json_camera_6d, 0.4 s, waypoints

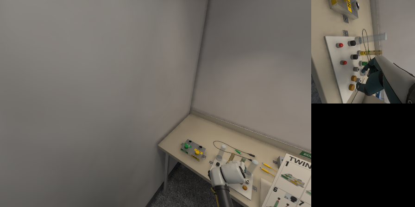R 458 404 628, 58 78 25, 27 -47 84, 18, tips 15 23 125, 15 70 126, 6 43 74, -10 40 66, -22 39 60. Base. Camera 719, 0 -87 -49
{"arm": {"position": [0.458, 0.404, 0.628], "rotation": [-0.770, 0.415, 0.484, 0.273, -0.472, 0.838], "gripper": 0.018, "thumb": [0.015, 0.023, 0.125], "index": [0.015, 0.070, 0.126], "middle": [0.006, 0.043, 0.074], "ring": [-0.010, 0.040, 0.066], "little": [-0.022, 0.039, 0.060]}, "base": [0.000, 0.000, 0.000]}

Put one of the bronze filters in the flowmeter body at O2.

{"arm": {"position": [0.472, 0.404, 0.633], "rotation": [-0.576, 0.257, 0.776, 0.691, -0.354, 0.630], "gripper": 0.019, "thumb": [0.015, 0.023, 0.125], "index": [0.015, 0.070, 0.126], "middle": [0.006, 0.043, 0.074], "ring": [-0.010, 0.040, 0.067], "little": [-0.021, 0.039, 0.060]}, "base": [0.000, 0.000, 0.000]}
